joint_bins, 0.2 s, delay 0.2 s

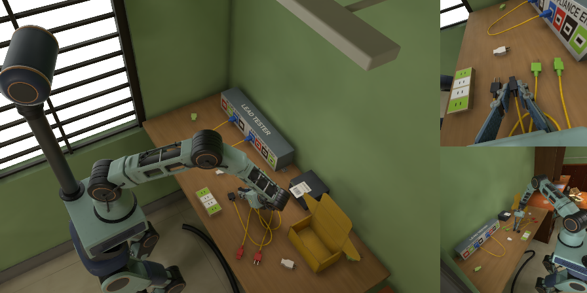R joints 31 59 -1 84 40 68 34, 514 -116 29, 2 67 -74, 100 -3 0, 21. Torso joints 360. Base. Camera -63 -806 1378, 35 54 -76, 85 -53 1

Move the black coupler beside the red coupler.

124 128 127 110 105 155 117 0 128 128 128 128
